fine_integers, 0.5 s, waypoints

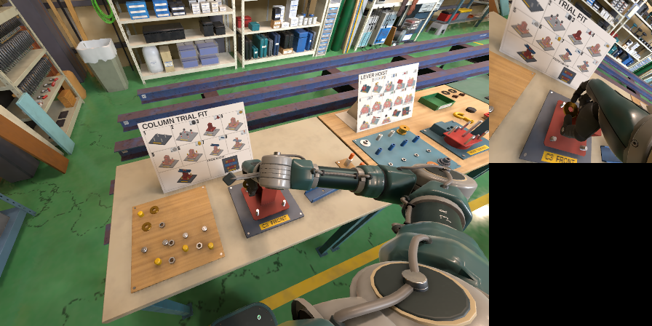R 454 -160 1032, 2 11 -99, 99 -10 1, 17, tips 17 24 107, 17 68 108, 6 45 63, -10 42 56, -22 42 51. Base. Head -20 49. Camera 126 -32 1557, 61 -22 -76, -34 -94 0
45386,-16046,103171,-22786,-20607,-1280,1698,1719,2440,10670,1747,6775,10802,629,4501,6282,-990,4229,5607,-2168,4164,5120,0,0,0,-3492,8587

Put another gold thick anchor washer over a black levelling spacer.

41131,-28974,103669,-23842,-19184,-1513,178,1659,2626,10487,1826,6228,10611,630,4504,6274,-1004,4217,5618,-2094,4076,5182,-3,-3,1,-3487,8588
